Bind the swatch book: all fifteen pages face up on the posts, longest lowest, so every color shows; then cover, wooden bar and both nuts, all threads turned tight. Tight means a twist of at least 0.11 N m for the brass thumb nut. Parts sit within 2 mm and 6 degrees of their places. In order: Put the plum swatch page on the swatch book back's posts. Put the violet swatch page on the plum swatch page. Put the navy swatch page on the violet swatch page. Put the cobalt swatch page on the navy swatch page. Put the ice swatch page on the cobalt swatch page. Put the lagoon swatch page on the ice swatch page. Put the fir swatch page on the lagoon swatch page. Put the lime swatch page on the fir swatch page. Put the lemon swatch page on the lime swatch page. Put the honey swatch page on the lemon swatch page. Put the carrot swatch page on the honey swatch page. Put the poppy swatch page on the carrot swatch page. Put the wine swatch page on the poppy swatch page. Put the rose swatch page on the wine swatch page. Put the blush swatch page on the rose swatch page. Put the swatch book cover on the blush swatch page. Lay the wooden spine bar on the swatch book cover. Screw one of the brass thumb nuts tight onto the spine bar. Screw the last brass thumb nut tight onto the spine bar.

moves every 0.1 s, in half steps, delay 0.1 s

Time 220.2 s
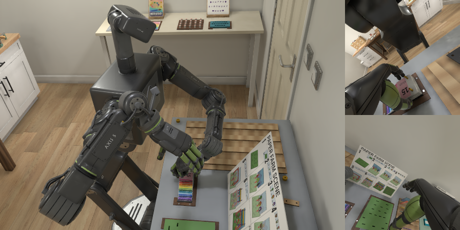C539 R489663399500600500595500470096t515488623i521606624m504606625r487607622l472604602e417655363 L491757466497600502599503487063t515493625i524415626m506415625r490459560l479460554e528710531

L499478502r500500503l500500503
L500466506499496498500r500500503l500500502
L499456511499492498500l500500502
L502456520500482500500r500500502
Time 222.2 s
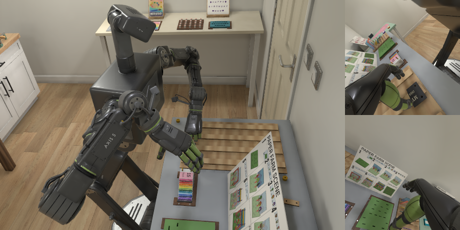C539 R489663400500600500595500470096t515488623i521606624m504606625r487607622l472604602e417655363 L498753510499600499522501597065t515493625i524413626m506414625r490460566l479461560e504694607

L502528512500488500500
L502514506500496500500
hold
hold
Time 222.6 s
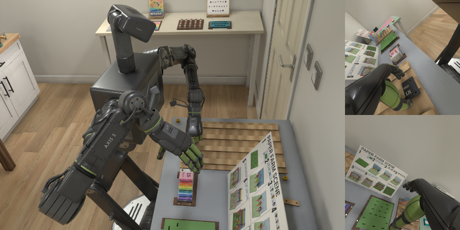C539 R489663399500600500595500470096t515488623i521606624m504606625r487607622l472604602e417655363 L499758513500600498514502599065t515493625i524413626m506414625r490460566l479461560e500693610

hold
L499510502500498500500
L499522504
L499524504
L501520502
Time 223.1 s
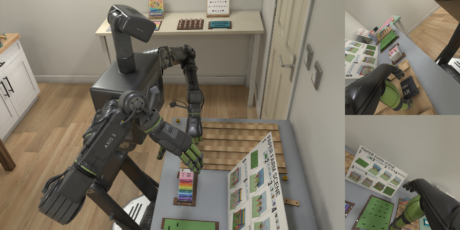C539 R489663399500600500595500470096t515488623i521606624m504606625r487607622l472604602e417655363 L499760513500600499513502599065t515493625i524413626m506414625r490460566l479461560e499693610

L500514500
L500506500
hold
L500500500
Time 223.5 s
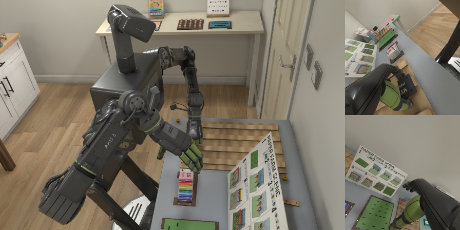C539 R489663399500600500595500470096t515488623i521606624m504606625r487607622l472604602e417655363 L499764513500600499513501599065t515493625i524413626m506414625r490460566l479461560e499695609

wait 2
Lt500496500i500504500m500505500
hold
L501498502i500504500m500505500
Lt500496500i500504500m500504500
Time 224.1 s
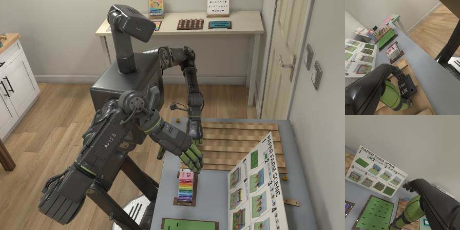C539 R489663399500600500595500470096t515488623i521606624m504606625r487607622l472604602e417655363 L499764513500600499513501599060t515492625i524417626m506418625r490460566l479461560e499695609

Lt500496500i500504500
Lt500500499i499500500m500501500
Lt500495500i500501500m500502500r500500499l500500499
Lr500500497l500500497
L498498501t500494500i500503500m500503500
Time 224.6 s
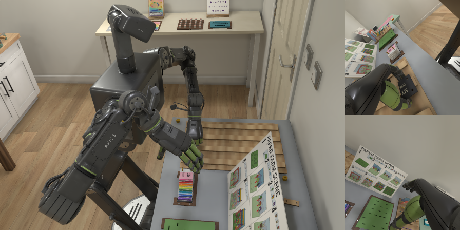C539 R489663399500600500595500470096t515488623i521606624m504606625r487607622l472604602e417655363 L499764513500600499513501599056t515490624i523419626m506420625r490460566l479461560e499695609

L498490501r500500497
L499480498r500499498l500500498
L500462494500506500500r500499498l500500498
L498446486500514500500
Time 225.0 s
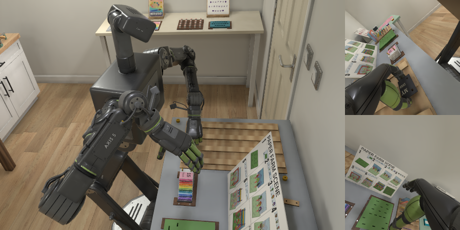C539 R489663399500600500595500470096t515488623i521606624m504606625r487607622l472604602e417655363 L499762513500600498513502599055t515489624i524419626m506420626r491460562l479460556e499694610

L495436470500524500500r499499498l500499499
L493438456500536500500
L490454449500544500500e562534437
L489470445500548500500
